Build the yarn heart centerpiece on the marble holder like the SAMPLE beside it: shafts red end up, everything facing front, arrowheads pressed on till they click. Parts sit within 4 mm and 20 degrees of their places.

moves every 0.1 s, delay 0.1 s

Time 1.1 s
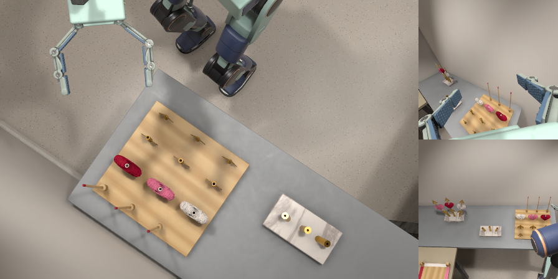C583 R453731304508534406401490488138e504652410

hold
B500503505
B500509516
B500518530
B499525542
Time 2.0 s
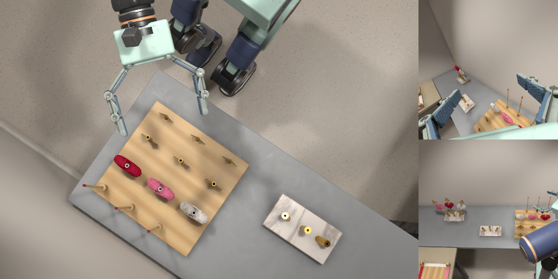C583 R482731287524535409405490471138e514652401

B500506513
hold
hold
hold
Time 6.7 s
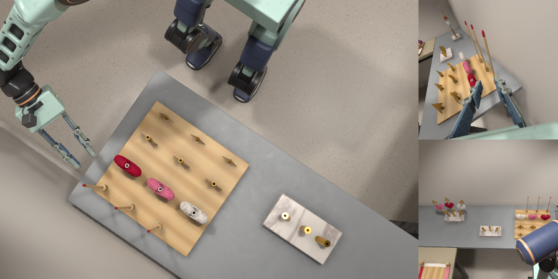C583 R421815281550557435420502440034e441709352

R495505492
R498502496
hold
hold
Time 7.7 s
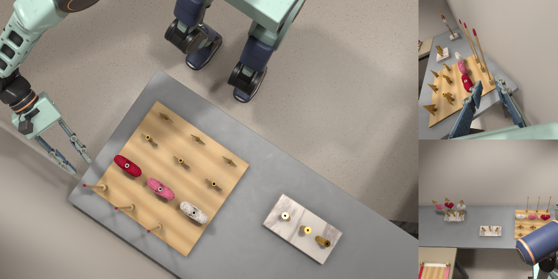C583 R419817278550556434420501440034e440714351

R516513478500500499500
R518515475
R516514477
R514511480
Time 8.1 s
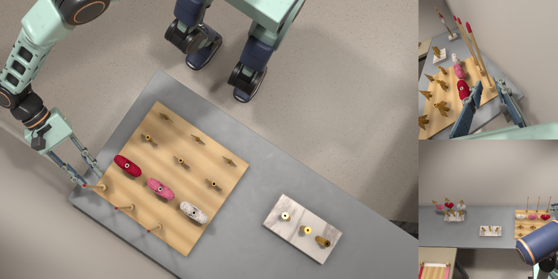C583 R426823268551556434420502440034e441718347

R509508487
R505504493
R502501497
hold
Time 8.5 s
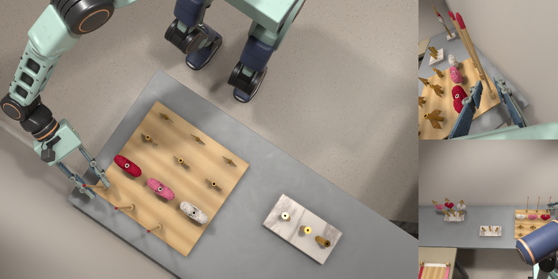C583 R430826263551556434420502440034e442720343

R500500500
R500500500500500500466
hold
hold
hold
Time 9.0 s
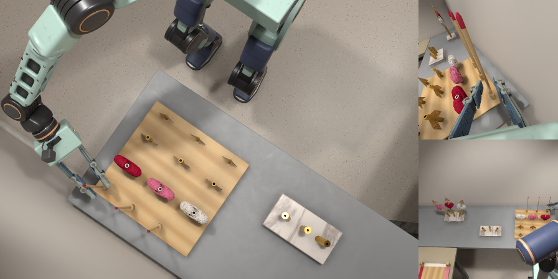C583 R430826263551556434420502440028e442720343

hold
hold
hold
hold
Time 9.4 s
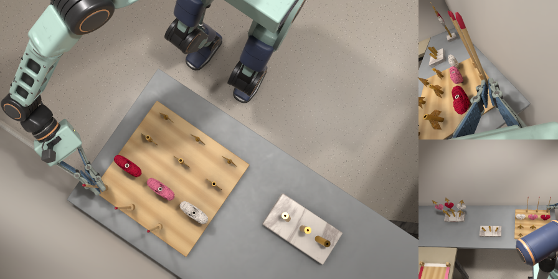C583 R430826263551556434420502440004e442720343

hold
hold
R499491500
R499479500
R500467501
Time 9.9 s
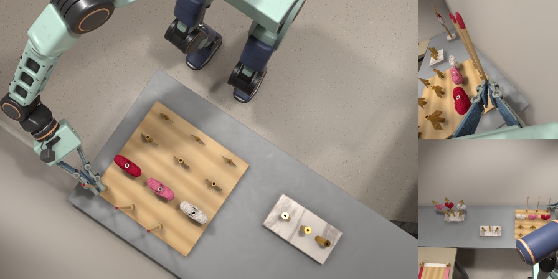C583 R430823263551556434420502440004e443719343

R502462502
R511462507501499500500
R521465513501499501500e519459506
R534472518502499502500
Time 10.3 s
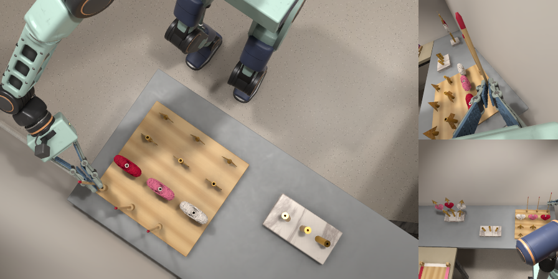C583 R433807265550557435420501440004e447706346

R543480520502498502500
R549487512502497502500
R553492503502497502500
R554496494503498503500
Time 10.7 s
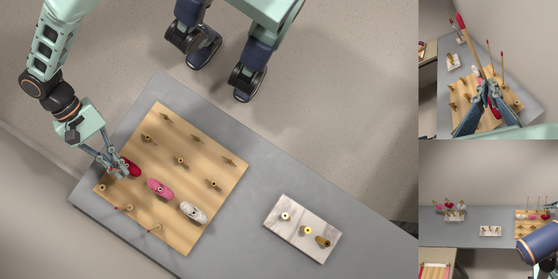C583 R451799272549560437421500439004e457688349

R553499488503498503500
R552500486502498503500
R553500485502498503500
R553499486502498503500
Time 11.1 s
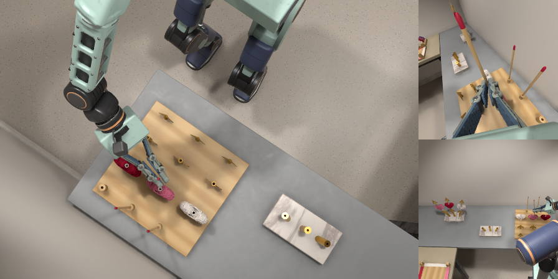C583 R475799267547565440423498437004e469679347

R551500486502499503500
R552500486502499502500
R552500486502499502500
R553499486502498503500
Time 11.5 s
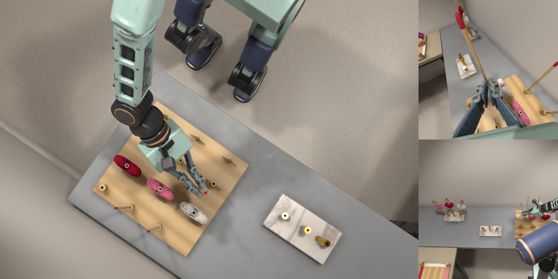C583 R497799261546569444424497435004e479675344

R552499486502498503500
R552499486502499503500
R552500486502499503500e526498489
R552499486501499503500
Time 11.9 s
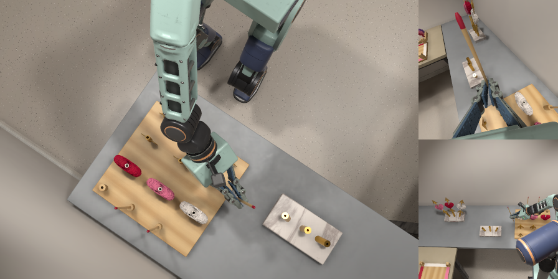C583 R520798255543573447426496433004e489673341

R552499485501499503500
R551499486502499503500
R551499486502499502500
R546499487501499502500
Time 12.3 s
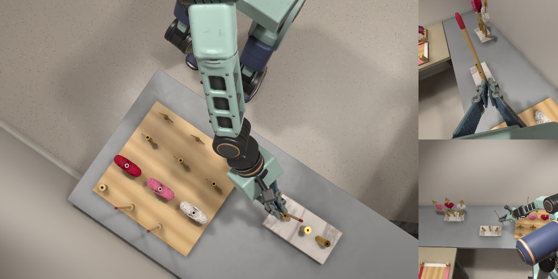C583 R543798249541577450427494432004e499673336

R540499489501499502500
R532499491501499502500
R525499493501499501500
R517499496
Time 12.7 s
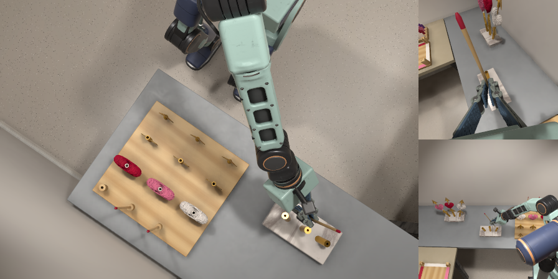C583 R559799245539579452428493431004e508675331

R510499497
R504500499500500501500
hold
R500499500500500500500
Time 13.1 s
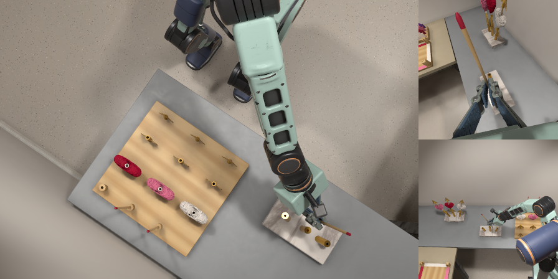C583 R563798244539579453429493430004e513676330

hold
hold
hold
hold
R507504493
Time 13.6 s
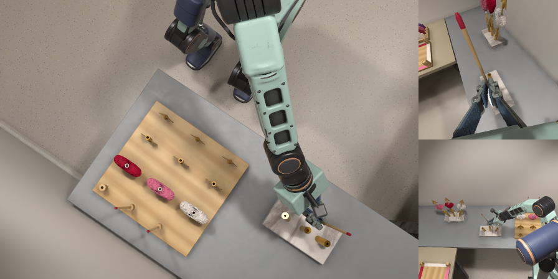C583 R563798244539579453429493430004e513676331

R515508484
R523513476
R527514471
R527514470500500500500
